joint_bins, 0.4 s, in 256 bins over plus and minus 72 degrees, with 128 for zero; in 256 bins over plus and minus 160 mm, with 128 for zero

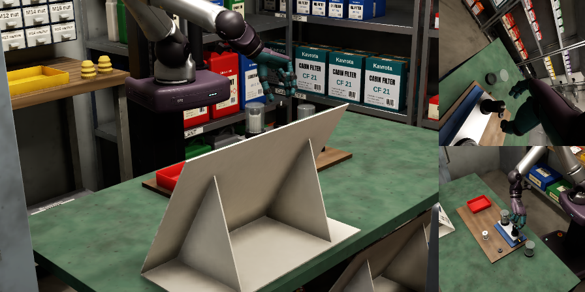R joints 57 45 73 100 -4 45 -102, 538 75 153, 39 7 -92, -16 99 1, 58, tips 15 10 124, 23 83 125, 6 84 125, -10 40 66, -21 39 59. Torso joints 639. Base. Camera 1927 -962 629, -81 49 -34, 53 85 -3

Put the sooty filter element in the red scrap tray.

126 133 124 131 125 122 126 119 128 131 128 128 123 128 128 123 128 128 128 128 128 128 128 128 128 128 128
